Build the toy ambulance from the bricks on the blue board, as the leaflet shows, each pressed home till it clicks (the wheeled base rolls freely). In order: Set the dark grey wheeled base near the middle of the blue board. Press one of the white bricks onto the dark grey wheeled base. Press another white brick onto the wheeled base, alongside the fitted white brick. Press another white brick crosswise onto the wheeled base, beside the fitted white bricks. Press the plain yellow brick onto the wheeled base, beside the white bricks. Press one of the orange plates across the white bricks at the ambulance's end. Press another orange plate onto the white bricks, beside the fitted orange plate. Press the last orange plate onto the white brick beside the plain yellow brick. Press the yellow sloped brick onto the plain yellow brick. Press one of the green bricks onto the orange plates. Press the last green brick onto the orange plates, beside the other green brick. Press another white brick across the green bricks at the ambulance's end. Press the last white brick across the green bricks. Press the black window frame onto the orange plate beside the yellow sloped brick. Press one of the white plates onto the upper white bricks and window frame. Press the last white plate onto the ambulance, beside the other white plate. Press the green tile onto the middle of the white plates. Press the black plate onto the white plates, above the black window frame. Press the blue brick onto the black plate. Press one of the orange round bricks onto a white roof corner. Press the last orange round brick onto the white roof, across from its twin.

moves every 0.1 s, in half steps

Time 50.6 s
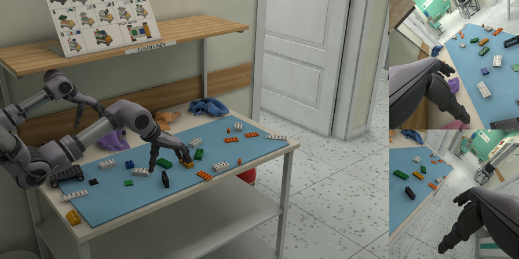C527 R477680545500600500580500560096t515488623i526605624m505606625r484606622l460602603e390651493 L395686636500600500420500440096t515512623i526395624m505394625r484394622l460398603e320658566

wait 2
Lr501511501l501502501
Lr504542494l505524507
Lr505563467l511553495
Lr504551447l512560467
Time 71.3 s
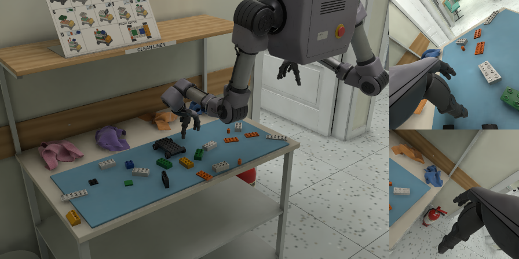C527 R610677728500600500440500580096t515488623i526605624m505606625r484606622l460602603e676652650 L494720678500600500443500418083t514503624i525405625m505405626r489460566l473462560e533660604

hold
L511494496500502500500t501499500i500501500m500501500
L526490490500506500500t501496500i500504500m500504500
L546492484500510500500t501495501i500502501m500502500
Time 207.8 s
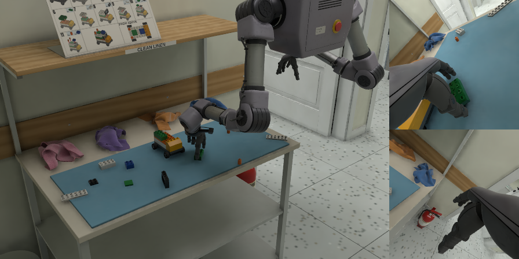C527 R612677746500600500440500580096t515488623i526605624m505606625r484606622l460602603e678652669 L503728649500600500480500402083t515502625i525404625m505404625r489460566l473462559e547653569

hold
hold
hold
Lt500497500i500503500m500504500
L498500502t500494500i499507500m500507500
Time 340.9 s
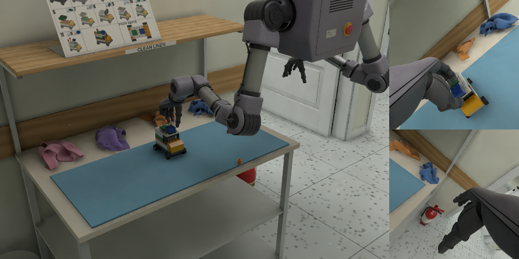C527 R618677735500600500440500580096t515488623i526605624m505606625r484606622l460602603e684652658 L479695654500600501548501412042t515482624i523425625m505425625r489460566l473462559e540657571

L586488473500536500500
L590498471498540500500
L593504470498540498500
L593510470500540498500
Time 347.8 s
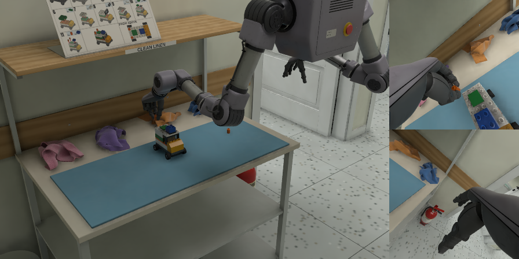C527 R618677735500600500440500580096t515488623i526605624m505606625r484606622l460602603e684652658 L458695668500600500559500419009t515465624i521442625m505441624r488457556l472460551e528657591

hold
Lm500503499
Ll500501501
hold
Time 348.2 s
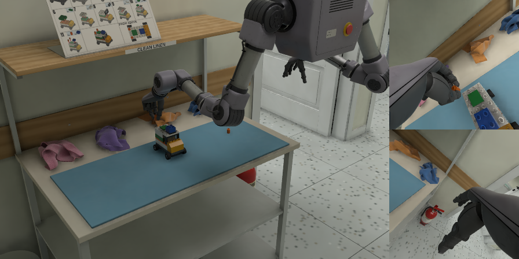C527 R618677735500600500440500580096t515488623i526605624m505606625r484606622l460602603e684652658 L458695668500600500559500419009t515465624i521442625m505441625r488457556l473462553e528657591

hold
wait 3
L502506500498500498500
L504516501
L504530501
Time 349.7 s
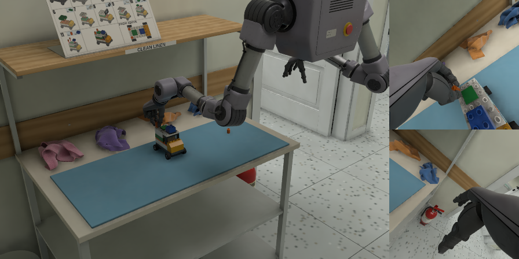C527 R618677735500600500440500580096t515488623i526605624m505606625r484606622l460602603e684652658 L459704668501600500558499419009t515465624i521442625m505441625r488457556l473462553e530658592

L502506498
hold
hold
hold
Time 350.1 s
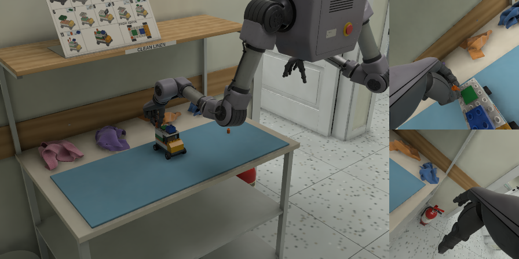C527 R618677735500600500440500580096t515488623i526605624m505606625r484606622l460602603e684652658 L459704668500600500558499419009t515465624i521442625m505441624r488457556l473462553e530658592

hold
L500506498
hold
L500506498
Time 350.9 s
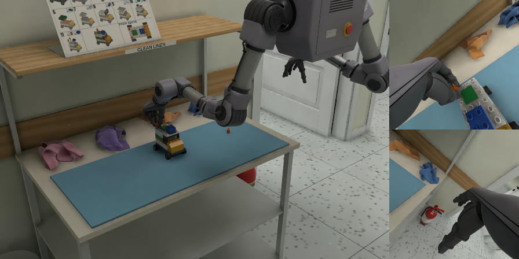C527 R618677735500600500440500580096t515488623i526605624m505606625r484606622l460602603e684652658 L459704668500600500558499419009t515465624i521442625m505441624r488457556l473462553e530658592

hold
hold
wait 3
L502508498
L503508496
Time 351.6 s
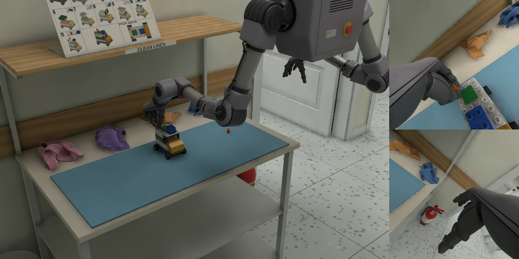C527 R618677735500600500440500580096t515488623i526605624m505606625r484606622l460602603e684652658 L459704668500600500558500419008t515465624i521442625m505441624r488457556l473462553e531658592

L505508497l500501501
L507508497
L506508499
Ll500501501
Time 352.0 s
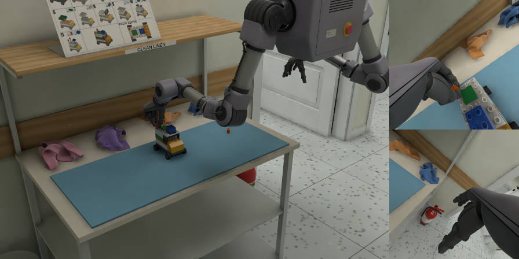C527 R618677735500600500440500580096t515488623i526605624m505606625r484606622l460602603e684652658 L459704668500600500558499419008t515465624i521442625m505441624r488457556l473463554e531658592

hold
Lt501494498
L504508499
L501508496
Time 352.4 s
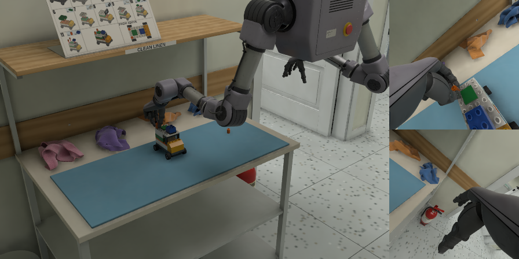C527 R618677735500600500440500580096t515488623i526605624m505606625r484606622l460602603e684652658 L459704668500600499558499419009t515465624i521442625m505441624r488457556l473463554e531658592

L499508496
L499508496
L499508494t500495498
hold
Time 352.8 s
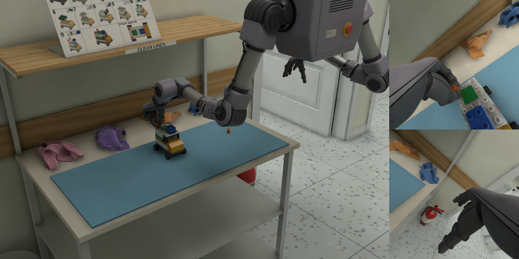C527 R618677735500600500440500580096t515488623i526605624m505606625r484606622l460602603e684652658 L459704668501600500558499419009t515465624i521442625m505441624r488457556l473463554e530658592

L503508496
L504508499t500494499
L504506501
L502504498
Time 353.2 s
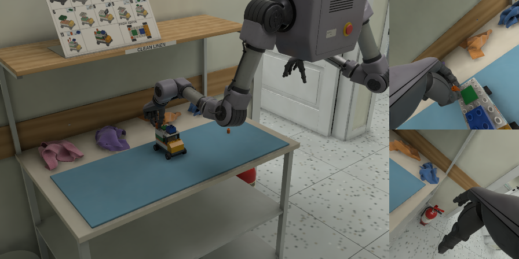C527 R618677735500600500440500580096t515488623i526605624m505606625r484606622l460602603e684652658 L459704668501600500559499419009t515466624i521443625m505442624r488457556l473463554e531658592

hold
L500500500
hold
hold
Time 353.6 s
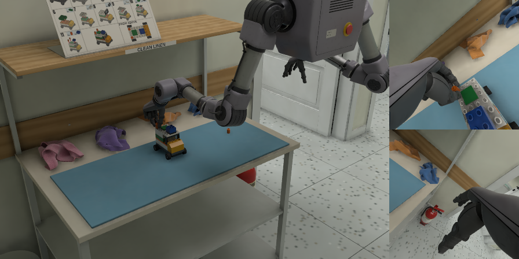C527 R618677735500600500440500580096t515488623i526605624m505606625r484606622l460602603e684652658 L459704668501600499559499419009t515466624i521443625m505442624r488457556l473463554e530658592

hold
hold
L502506498
L505510497
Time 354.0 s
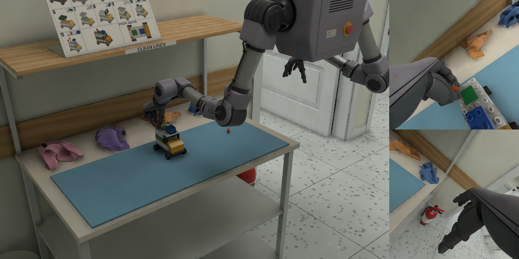C527 R618677735500600500440500580096t515488623i526605624m505606625r484606622l460602603e684652658 L459704668501600500559499419009t515466624i521443625m505442624r488457556l473463554e530658592

L507510497
L509510497t500495499
hold
L506510499t501495499
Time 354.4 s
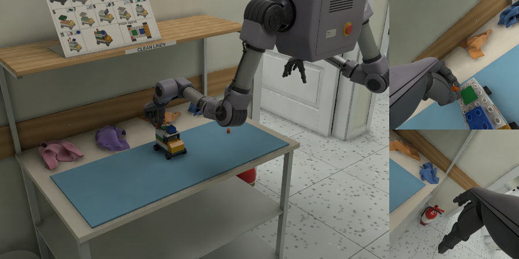C527 R618677735500600500440500580096t515488623i526605624m505606625r484606622l460602603e684652658 L459704667500600499559499419009t514466624i521443625m505442624r488457556l473463554e531658592

hold
L502500500
Lt501497499
hold
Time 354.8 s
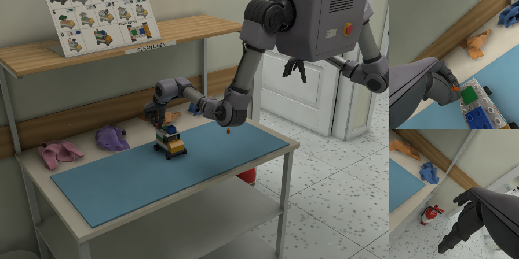C527 R618677735500600500440500580096t515488623i526605624m505606625r484606622l460602603e684652658 L459704667501600499559499419009t514466624i521443625m505442624r488457556l473463554e531658592

Lt501496499i500504499
Lt501495499
Li500503499
Lt500498500i500501500m500501500
Lt500501500i500500499m500499500
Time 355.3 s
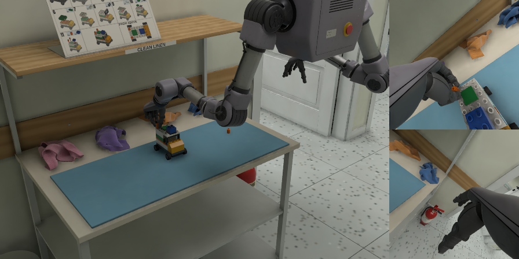C527 R618677735500600500440500580096t515488623i526605624m505606625r484606622l460602603e684652658 L459704668501600499559499419010t514467624i521443625m505442624r488457556l473463554e531658592

Li500499500
Lt500501500m500499500
Lt500501500i500499500m500499500
Lt500502500i500498500m500498500
Lt500504500i500497500m500497500
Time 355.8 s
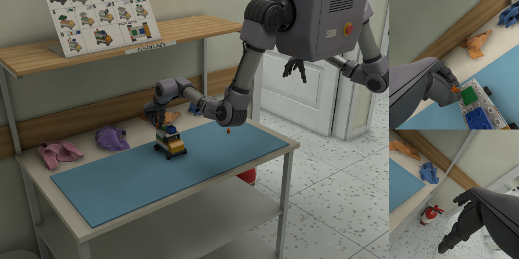C527 R618677735500600500440500580096t515488623i526605624m505606625r484606622l460602603e684652658 L459704668501600499559499419013t514469624i521441625m505440624r488457556l473463554e531658592

Li500498500m500498500
hold
hold
hold
hold
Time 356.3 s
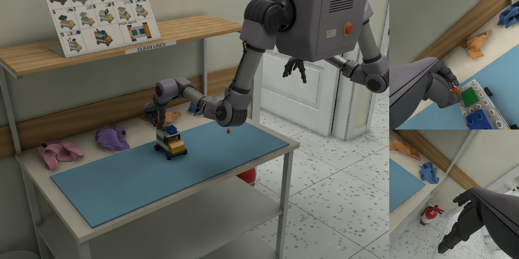C527 R618677735500600500440500580096t515488623i526605624m505606625r484606622l460602603e684652658 L459704668501600499559499419018t514472624i522440625m505438624r488457556l473463554e531658592

L500500498
L500498498
L500496498
L500494498t501499500i500497500m500499500r500502504l500500502
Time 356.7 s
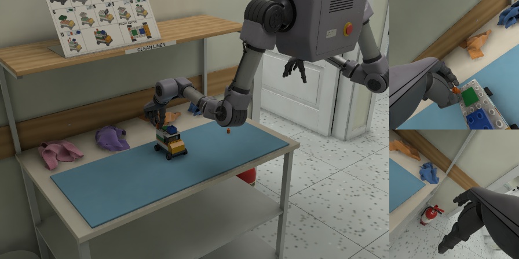C527 R618677735500600500440500580096t515488623i526605624m505606625r484606622l460602603e684652658 L459704667501600499559499419018t514472624i522439625m505438624r488457556l473463554e531658592

Lt501498500r500503506l500499503
Lm500499501r500503507l500499504
Lm500499501r500501506
Lr500500504l500500502
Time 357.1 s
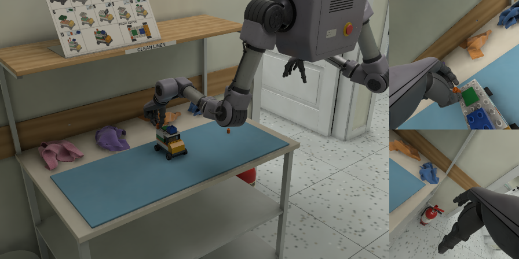C527 R618677735500600500440500580096t515488623i526605624m505606625r484606622l460602603e684652658 L459704667501600499559499419019t515470624i522437625m505437625r489460564l473463559e531658591

Lm500501500r500500503
L502500498t500496500i500503500m500504500
L503500496t500495500i500504500m500505500
L503500496t500495500m500505500
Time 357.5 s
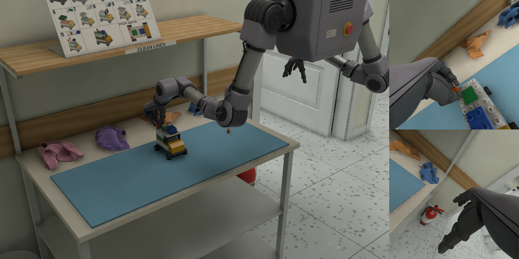C527 R618677735500600500440500580096t515488623i526605624m505606625r484606622l460602603e684652658 L460703667501600499559499419013t515467624i522439625m505440625r489460566l473463559e531658591

Lt500498500m500501500
Lt500495498m500503498r500500499
Lt501490497i500503499m500505498r500500497l500500498
Lt501489496i500504498m500506497
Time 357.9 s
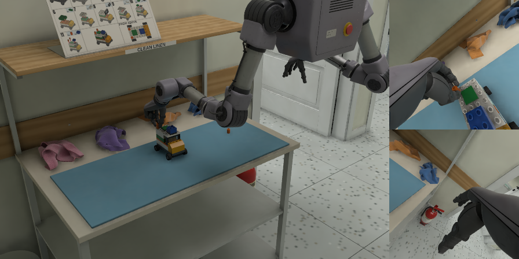C527 R618677735500600500440500580096t515488623i526605624m505606625r484606622l460602603e684652658 L460704666501600499559499419009t515465624i522441625m505441625r489460564l473463558e531658591

Lt501489496i500505498m500507497r500500497l500500497
Lt501490497r500500497
Ll500500498
Lr500500497l500500498
L502504498r500499497l500500498
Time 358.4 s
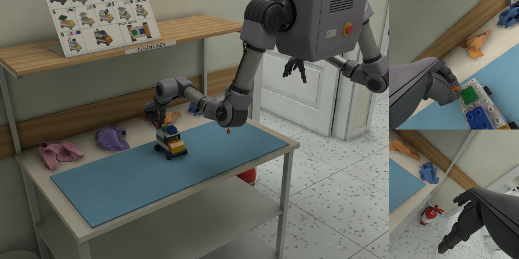C527 R618677735500600500440500580096t515488623i526605624m505606625r484606622l460602603e684652658 L460704666501600499558499419008t515464624i522441624m505441625r489460560l473463555e531658591

L503512496
L503516496r500499498l500499498
Lt501488496i500505499m500507497r500499498
Lt501486496i500505499m500508497l500499498
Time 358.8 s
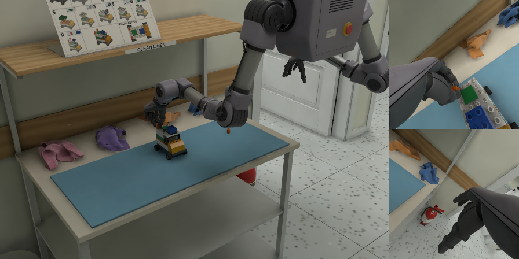C527 R618677735500600500440500580096t515488623i526605624m505606625r484606622l460602603e684652658 L460704667500600500558500419008t515464624i521442624m505442625r488459557l473462553e531658590

L505510497t501485495i500506499r500499499l500499499
Lr500499499l500499499
Ll500499499
L505508497i500506498l500499499
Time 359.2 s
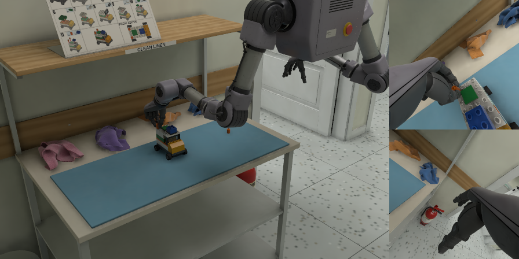C527 R618677735500600500440500580096t515488623i526605624m505606625r484606622l460602603e684652658 L460704667500600500558500419007t515464624i521442625m505441625r488457556l472461551e532658590

hold
hold
hold
L502502500500500500500
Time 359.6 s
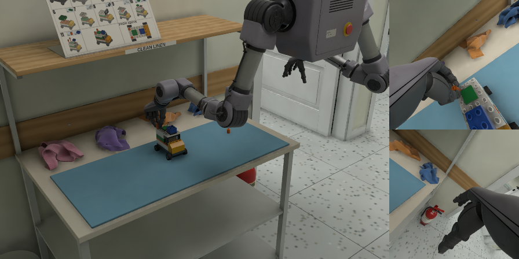C527 R618677735500600500440500580096t515488623i526605624m505606625r484606622l460602603e684652658 L460704666500600500558500419007t515464624i521442625m505441625r488457556l472460551e532658590

hold
hold
hold
hold
